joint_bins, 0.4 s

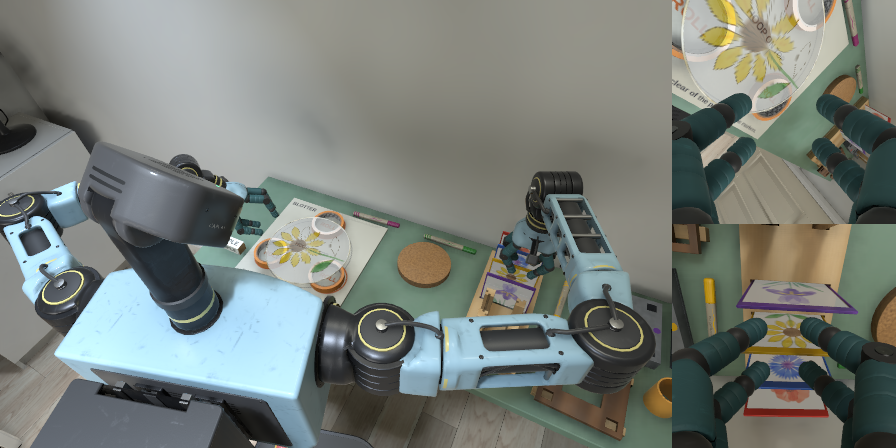R joints 88 86 -90 93 -88 87 110, 425 -490 163, 0 3 -100, 23 97 3, 22, tips 19 -19 131, 19 19 131, -19 19 131, -19 -19 131. L joints 91 63 -96 116 -77 49 -8, 469 113 191, 19 -58 -79, 52 -63 58, 44, tips 19 30 131, 19 -30 131, -19 -30 131, -19 30 131. Torso joints 711. Base. Camera -179 -281 923, 65 21 -73, 20 -97 -10

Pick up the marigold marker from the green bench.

116 115 130 58 131 118 86 51 128 128 128 128 128 128 128 128 128 128 128 128 119 123 139 129 129 112 47 99 128 128 128 128 128 128 128 128 128 128 128 128 128 128 128 128
